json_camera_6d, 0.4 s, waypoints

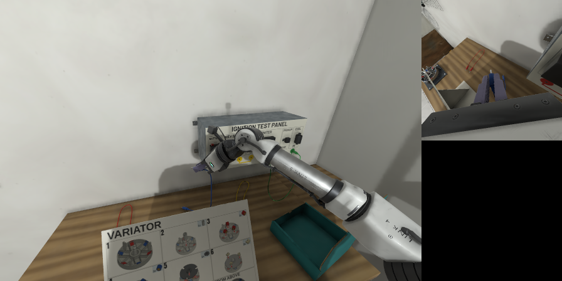R -46 99 517, -69 46 57, 43 -38 82, 12. Base. Camera 632, 0 -91 -41
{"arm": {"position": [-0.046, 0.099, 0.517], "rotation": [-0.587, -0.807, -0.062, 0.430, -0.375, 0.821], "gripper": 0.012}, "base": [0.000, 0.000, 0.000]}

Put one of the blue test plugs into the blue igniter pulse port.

{"arm": {"position": [-0.032, 0.067, 0.502], "rotation": [-0.551, -0.833, 0.042, 0.570, -0.338, 0.749], "gripper": 0.000}, "base": [0.000, 0.000, 0.000]}
